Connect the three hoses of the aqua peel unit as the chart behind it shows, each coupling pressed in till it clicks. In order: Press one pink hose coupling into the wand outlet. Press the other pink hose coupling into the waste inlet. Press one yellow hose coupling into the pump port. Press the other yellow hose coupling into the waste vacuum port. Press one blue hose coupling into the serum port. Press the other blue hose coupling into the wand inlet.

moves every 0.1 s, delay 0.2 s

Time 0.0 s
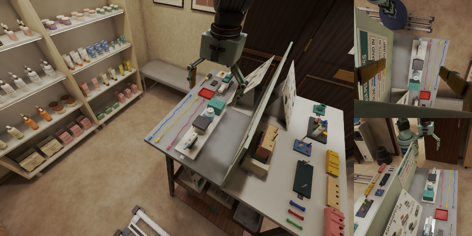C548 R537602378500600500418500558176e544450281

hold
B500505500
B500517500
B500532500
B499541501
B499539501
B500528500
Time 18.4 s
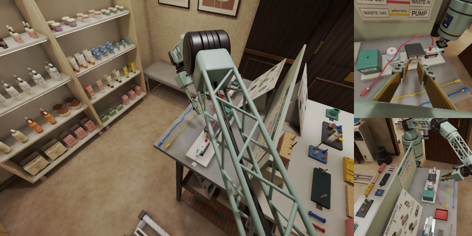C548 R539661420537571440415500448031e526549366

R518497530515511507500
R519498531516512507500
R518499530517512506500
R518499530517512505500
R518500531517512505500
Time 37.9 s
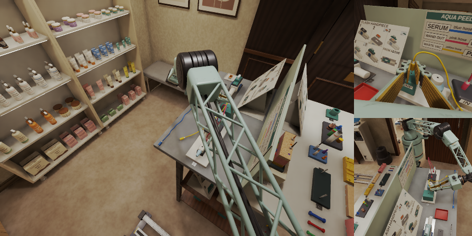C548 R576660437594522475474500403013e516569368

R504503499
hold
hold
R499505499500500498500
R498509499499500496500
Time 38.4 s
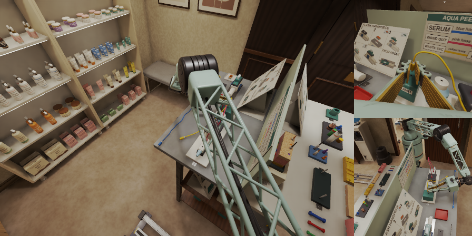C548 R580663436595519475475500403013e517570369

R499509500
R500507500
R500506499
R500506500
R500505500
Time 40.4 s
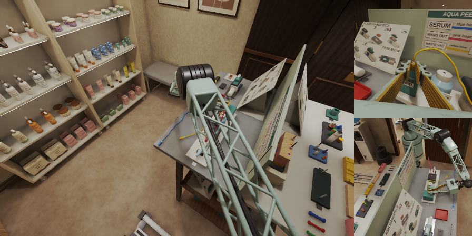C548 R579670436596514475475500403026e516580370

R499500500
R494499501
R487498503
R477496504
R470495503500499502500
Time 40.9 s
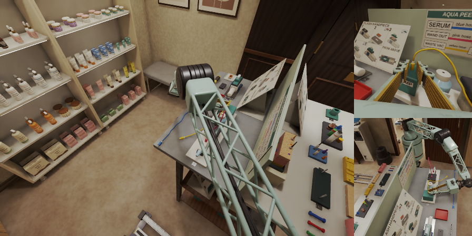C548 R576669437596515475475500403026e514580370

R465492499501497507500
R463490493503494512500
R465489489504493516500
R467490487503493518506
R471491485502494519500
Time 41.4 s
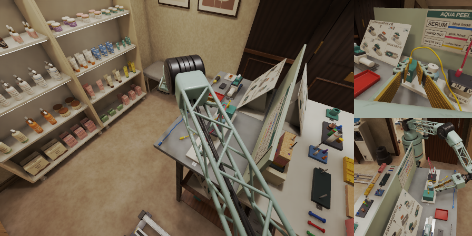C548 R558665435595528484483500401026e504563364

R472491482502495520500
R473492481501495521500
R473492480500494521500
R473493480499494520500
R474494478499495520500
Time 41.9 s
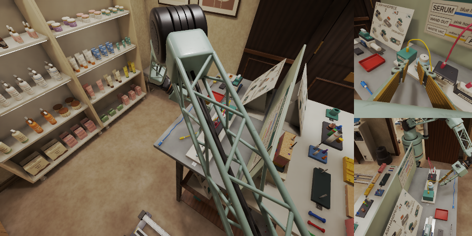C548 R543661426583556499498501400032e500527350

R475495478498495521500
R476495478498494521500
R476496478497494520500
R476498477496494520500
R476499477496494520500
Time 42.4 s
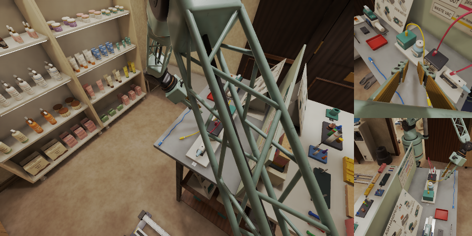C548 R527659412557582508513501401032e504501335

R477499476496494520500
R477501476495494519500
R477503476494493519500
R477505476493493519500
R477506477493493519500
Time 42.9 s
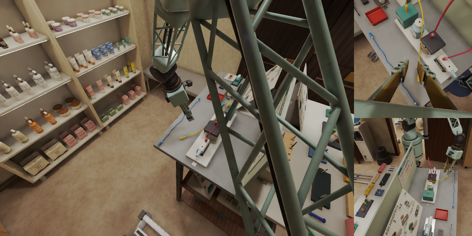C548 R514660399528595509527501404032e512486325

R476510477493493519500
R477515477493494517500
R483519483495496512500
R489520490497498507500
R495513495498500504500
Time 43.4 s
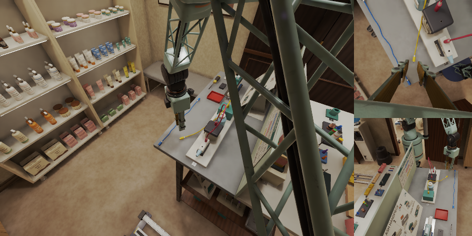C548 R503667388504600502537500407032e517483324

R499505498
hold
hold
R508510504498500504495
R516520506497500508500
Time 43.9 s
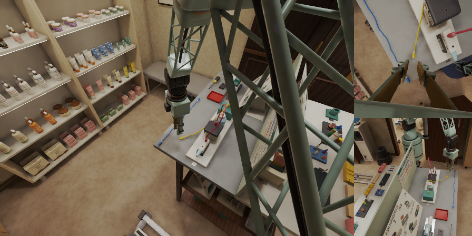C548 R502669387502600501536500407032e517485325

R520531508495500512500
R517534506495500513500
R511534505497500511500
R505530503499500507493
R501522501500500503500
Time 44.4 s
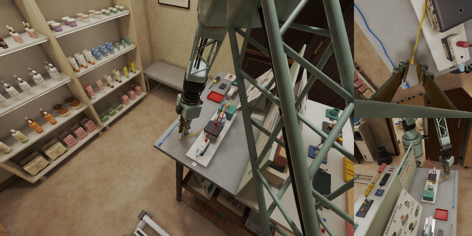C548 R510686390484598493537499407024e530497339

R501516500
R501508500
R500502500
hold
R500500500500500500479
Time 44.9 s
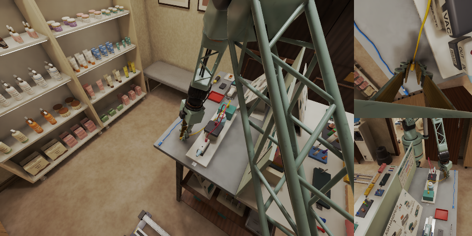C548 R510692390482598493537500407020e532503344

hold
hold
hold
hold
hold
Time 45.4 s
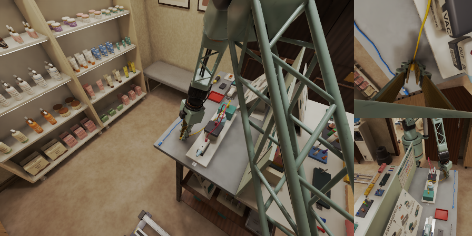C548 R510692390482598493537500407013e532503344

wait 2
R500489500501501499500
R501477500501501497500
R502471499502503493500
R502474499503506489500
R501478500504507487500
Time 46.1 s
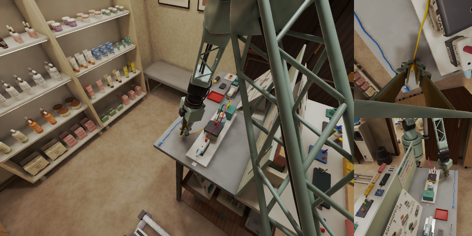C548 R511682390488599496533501406013e531496338

R501481500503506486500
R502484501503506486500
R503483501503507485500
R504481501503508483500
R504480502503508482500
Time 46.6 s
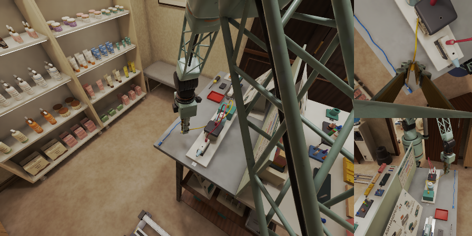C548 R512673390508600502522500402013e520488329

R505481503503508481500
R507481504502508481500
R508482505502509480500
R509483504501509480500
R510485503501508480500
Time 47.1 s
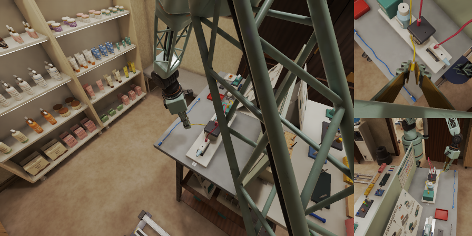C548 R516663392537593502506500400013e507488325

R511487504500508480500
R513488504500509480500
R514490503499509480500
R515492502498508480500
R516495502498508480500
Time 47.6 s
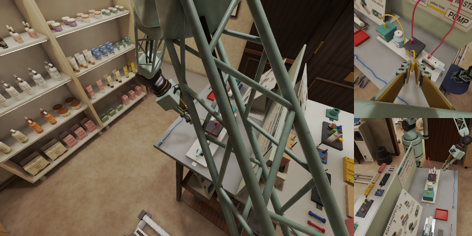C548 R523655393566575492488500401013e497498331

R516497500497508480500
R517498499496508481500
R517500499496508481500
R517503498496508481500
R517504497495508481500
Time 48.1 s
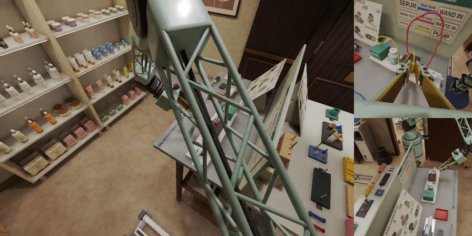C548 R531653393583551476473500404013e492518342

R518505497494508481500
R521508495493508482500
R523511493493507483500
R523512492496505488500
R519511492498502494500
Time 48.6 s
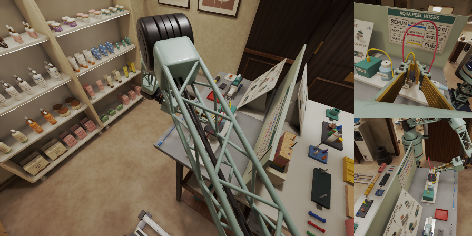C548 R542657391589523460459500409013e493543355

R512507494
hold
hold
hold
R500504500500500500500
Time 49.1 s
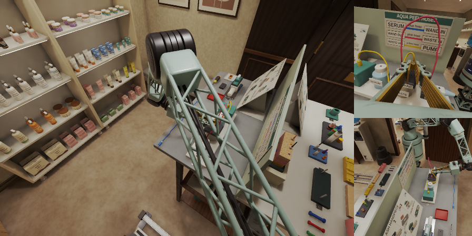C548 R546659389589519459458500409013e495548357

R500508500
R500509500500500499500
R500507500
R500506500
R500505500
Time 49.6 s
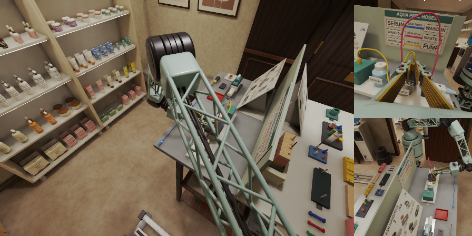C548 R546662389589518459458500409013e495551358

R500505500
R500505500
R500506500
R500507500
R500508500
